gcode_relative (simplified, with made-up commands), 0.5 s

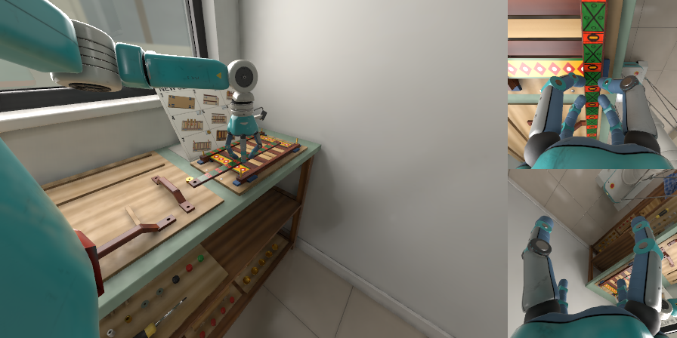R 444 -61 394, 0 0 -100, 0 100 0, 126, tips 0 -73 123, 72 0 123, 0 72 123, -72 0 123. L 464 389 91, 0 0 -100, 71 -70 0, 29, tips 0 20 121, 22 0 122, 0 -23 122, -21 0 123. Base. Head 42 32. Camera 143 60 330, 63 57 -53, 67 -74 0

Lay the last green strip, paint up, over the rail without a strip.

T2 G91 G1 X0.2 Y0.0 Z-0.1 A0.0 B0.0 C0.0 S14.2
M100 (base) 72.0 0.0 0.0
